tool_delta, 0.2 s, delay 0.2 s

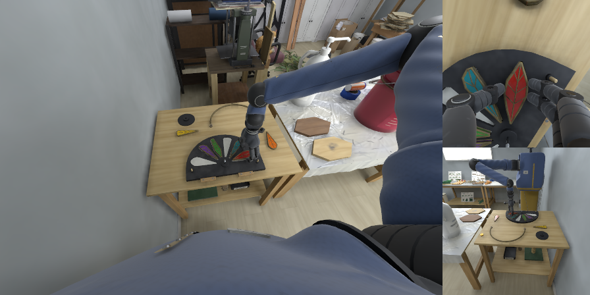R 140 684 461, 0 100 -1, 49 -1 -87, 44, tips 0 -34 176, 15 33 178, -15 33 178. Base. Head -4 54. Camera 725, 0 81 59, 100 0 0

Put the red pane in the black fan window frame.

R500500500500500500506t500498500i500504500m500504500 B500500500
